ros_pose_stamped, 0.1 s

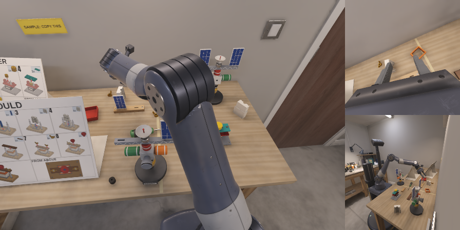R 670 275 1069, 68 -6 -73, -12 -99 -2, 60. Base. Head -5 47. Camera 21 147 1510, 68 -6 -73, -9 -100 0
pose: {position: {x: 0.6701, y: 0.2746, z: 1.0689}, orientation: {x: 0.928, y: -0.060, z: 0.366, w: 0.011}}
gripper: {position: 0.0598}
base: {forward: 0.0000, left: 0.0000, turn_left: 0.000}
head: {pan: -0.087, tilt: 0.820}

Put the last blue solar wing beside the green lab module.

pose: {position: {x: 0.6427, y: 0.3091, z: 1.0465}, orientation: {x: 0.949, y: -0.034, z: 0.315, w: 0.004}}
head: {pan: -0.086, tilt: 0.820}
